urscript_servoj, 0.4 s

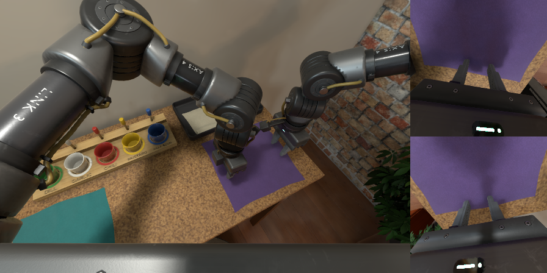R joints 99 32 -125 113 -60 -4 55, 463 -246 874, 0 0 -100, 92 40 0, 40. L joints 95 -14 -115 99 -63 1 135, 385 -66 873, 0 0 -100, -92 -39 0, 42. Torso joints 757. Base. Head 0 56. Camera 121 0 1441, 56 0 -83, 0 -100 0
servoj([1.7325, 0.5550, -2.1733, 1.9780, -1.0420, -0.0706, 0.9536]) # right
rq_move(163) # right
servoj([1.6622, -0.2458, -2.0065, 1.7213, -1.1026, 0.0204, 2.3538]) # left
rq_move(158) # left
set_torso([0.757])
set_base([0.000, 0.000, 0.0000])
set_head([0.0012, 0.9783])

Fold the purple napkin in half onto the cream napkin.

servoj([1.7050, 0.5414, -2.1747, 1.9567, -1.0312, -0.0867, 0.9478]) # right
servoj([1.6398, -0.2435, -2.0243, 1.7072, -1.0937, 0.0035, 2.3382]) # left
set_head([0.0024, 0.9778])
